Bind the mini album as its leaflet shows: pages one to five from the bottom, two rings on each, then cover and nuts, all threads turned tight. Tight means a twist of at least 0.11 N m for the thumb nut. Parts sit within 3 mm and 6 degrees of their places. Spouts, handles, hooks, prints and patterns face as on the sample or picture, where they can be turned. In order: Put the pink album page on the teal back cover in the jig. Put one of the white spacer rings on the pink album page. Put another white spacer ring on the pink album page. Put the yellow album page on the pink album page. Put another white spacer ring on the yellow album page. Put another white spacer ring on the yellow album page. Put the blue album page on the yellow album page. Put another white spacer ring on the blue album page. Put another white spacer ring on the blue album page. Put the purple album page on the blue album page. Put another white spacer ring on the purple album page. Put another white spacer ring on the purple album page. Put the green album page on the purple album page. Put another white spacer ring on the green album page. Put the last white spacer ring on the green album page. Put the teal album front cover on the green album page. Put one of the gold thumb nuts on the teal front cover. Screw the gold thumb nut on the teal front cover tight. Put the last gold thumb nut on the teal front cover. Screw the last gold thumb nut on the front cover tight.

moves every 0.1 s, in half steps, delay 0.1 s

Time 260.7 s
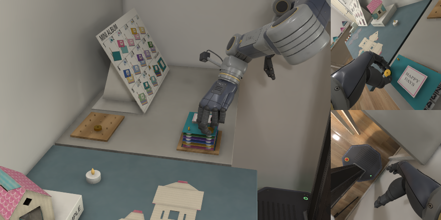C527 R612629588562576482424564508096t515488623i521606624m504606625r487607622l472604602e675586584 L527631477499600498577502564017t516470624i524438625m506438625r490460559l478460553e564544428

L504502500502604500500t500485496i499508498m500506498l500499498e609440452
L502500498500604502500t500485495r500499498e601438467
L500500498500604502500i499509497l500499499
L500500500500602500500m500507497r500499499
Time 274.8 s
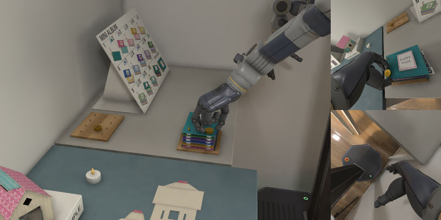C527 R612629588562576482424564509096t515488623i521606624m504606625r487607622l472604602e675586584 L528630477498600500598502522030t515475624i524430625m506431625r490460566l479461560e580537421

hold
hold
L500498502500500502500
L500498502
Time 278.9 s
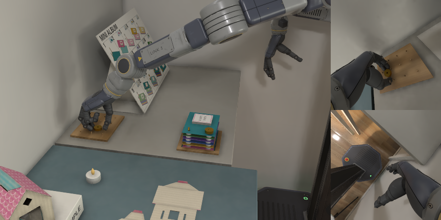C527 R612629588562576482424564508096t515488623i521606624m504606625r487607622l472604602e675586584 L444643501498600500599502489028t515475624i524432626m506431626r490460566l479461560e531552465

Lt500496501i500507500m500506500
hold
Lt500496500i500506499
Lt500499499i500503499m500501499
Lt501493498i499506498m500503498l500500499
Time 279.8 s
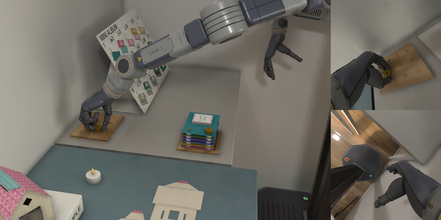C527 R612629588562576482424564508096t515488623i521606624m504606625r487607622l472604602e675586584 L444643500498600500599502489017t515470624i524439625m506437624r490460563l479461557e531552465

Lt501490497i498506498
Lr500500497l500500498
Lt502490497r500499497l500500498
Ll500500498
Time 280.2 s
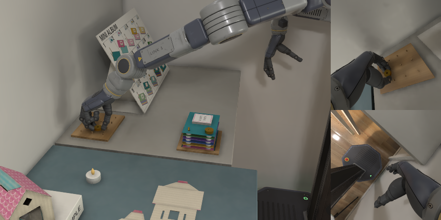C527 R612629588562576482424564508096t515488623i521606624m504606625r487607622l472604602e675586584 L444643501498600500599502489017t514470624i523439625m506437624r490460560l479460554e531552465

L502490500
L502476500r500499498l500499498
L502454500e499466488
L502432502e500450484
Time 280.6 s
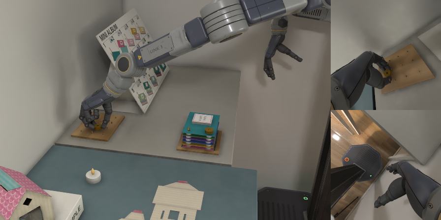C527 R612629588562576482424564508096t515488623i521606624m504606625r487607622l472604602e675586584 L444639501498600500599502489017t515470624i523439625m506438624r490459557l478460552e531548463

L506418499500498500500m500504499r500499499l500499499e505444477
L510414499500494500500e509440477
L522428497500486500500e508440483
L537454491500474500500r499499499e507444489
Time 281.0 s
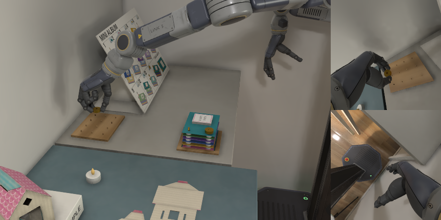C527 R612629588562576482424564508096t515488623i521606624m504606625r487607622l472604602e675586584 L446622500498600500600502492017t515470624i523439625m506437625r490458556l478459551e532535458

L551478486500466500500e507456491
L553490485500464500500t501488497i499507498m500505498e509468491
L553496487500462500500t501486496i499508498m500506497r500499500e507480493
L553500485500462500500t502484496m500507497e505490493
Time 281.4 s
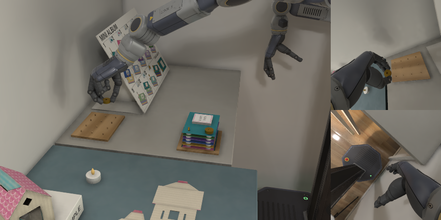C527 R612629588562576482424564508096t515488623i521606624m504606625r487607622l472604602e675587584 L456618497498600499598502517017t515470624i523439625m506437625r489457556l478458551e534527456

L553500485500462500500i499509497e503492496
L553500487500462498500t502487497i499507498m499506498e502490500
L553498487500462498500t502485495i499508497m499507497e500492502
L553498487500462500500t502484495e500494502
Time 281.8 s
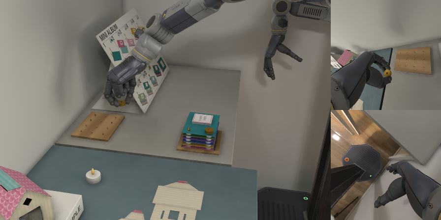C527 R612629588562576482424564508096t515488623i521606624m504606625r487607622l472604602e675586584 L467618494498600499589502545017t515470624i524439625m506438624r490457556l478458551e535525455

L553498485500462500500e500494502
L553498485500462498500
L551498488500464498500
L553500487500464500500
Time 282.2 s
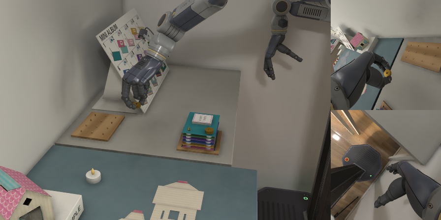C527 R612629588562576482424564508096t515488623i521606624m504606625r487607622l472604602e675587584 L478618491498600499573502569016t515470624i524439625m506438624r490457556l478458551e535524455

L553500485500462500500
L553500485500462500500t501490497i498505498m500505498e498502502
L553498487500464500500t502488497i498506498e500500500
L553498487500464498500t502490497e501504496
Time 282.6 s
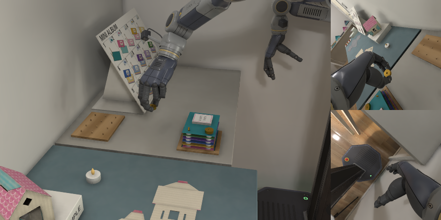C527 R612629588562576482424564509096t515488623i521606624m504606625r487607622l472604602e675586584 L490618487498600498550502586017t515470624i524439625m506438624r490457556l478458551e536525454

L553498485500462498500t502488497e501508496
L553498485500462500500t501489497i499506499e503506494
L551500486500462500500t501488497e503508494
L551500488500464498500t501489497
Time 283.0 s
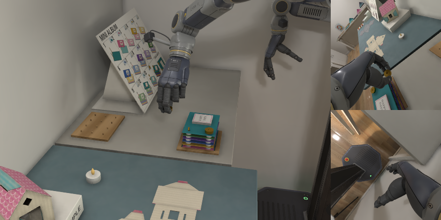C527 R612629588562576482424564508096t515488623i521606624m504606625r487607622l472604602e675586584 L501618484499600498524502597017t515470624i524439626m506438624r490457556l478458551e536527453

L551498488500466498500
L547498488500468500500
L535506490500476500500
L520516496500486500500
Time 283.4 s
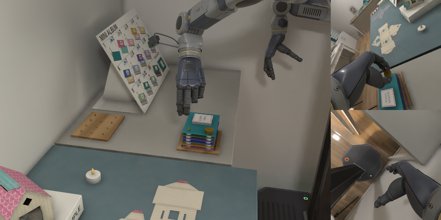C527 R612629588562576482424564508096t515488623i521606624m504606625r487607622l472604602e675586584 L511618481500600498499502600017t515470624i524439626m506438624r490457556l478458551e538529450

L510518499
L504508500500498498500
L502500500
L502498502
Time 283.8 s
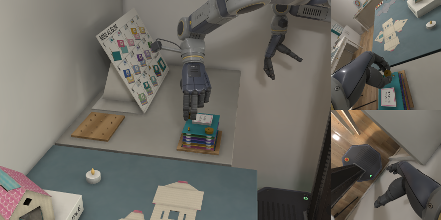C527 R612629588562576482424564508096t515488623i521606624m504606625r487607622l472604602e675586584 L513621480501600498494502600017t515470624i524439626m506438624r490457556l478458551e538531450

hold
L502504502
L502514500
L502522500e495510507
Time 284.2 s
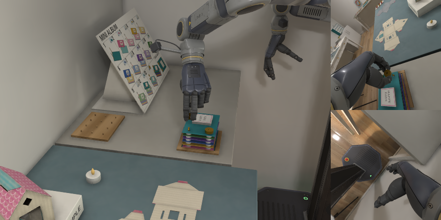C527 R612629588562576482424564508096t515488623i521606624m504606625r487607622l472604602e675586584 L513623481501600498494502600017t515470624i524439626m506438624r490457556l478458551e538533450

L504524500e493508509
L502520502500500502500e495510507
L502516502e498516502
L502514500e498512502
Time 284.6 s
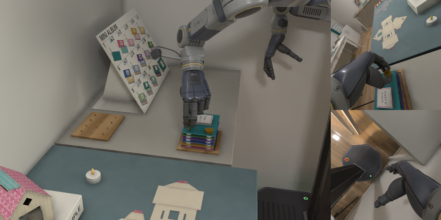C527 R612629588562576482424564508096t515488623i521606624m504606625r487607622l472604602e675587584 L513628481500600498494502600017t515470624i524439626m506438624r490457556l478458551e537535451

L502508500
L502506502
hold
hold
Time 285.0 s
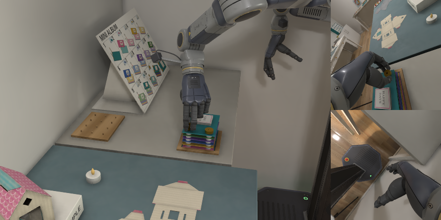C527 R612629588562576482424564509096t515488623i521606624m504606625r487607622l472604602e675586584 L513629480500600498494502600017t515470624i524439626m506438624r490457556l478458551e536536451

hold
L502502502
L502506502500504500500
L502506502500524500500e510516487
L504502500500550500500e523526473
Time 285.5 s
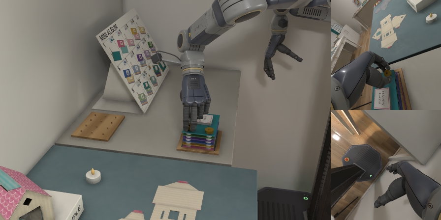C527 R612629588562576482424564508096t515488623i521606624m504606625r487607622l472604602e675586584 L513630481500600498498502600017t515470624i523439626m506438624r490457556l478458551e537538450

L504502500500576500500t500488497i499507498m500506498e539526455
L504502500500594500500t500486496i499508497e555516439
L502502500500602502500t500485495m500507497
L504502500500606502500t501484495e562462444
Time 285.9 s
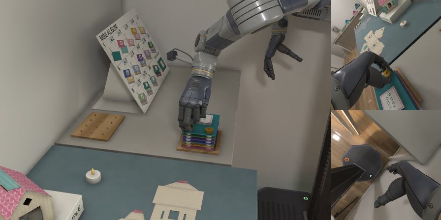C527 R612629588562576482424564508096t515488623i521606624m504606625r487607622l472604602e675586584 L513630481499600499554502584016t515470624i524440625m506438624r490457556l478458551e547539439

L504502500500606500500e592482428
L504500500500604500500e610486428
L504500498500606500500e599472449
L504502498500606502500
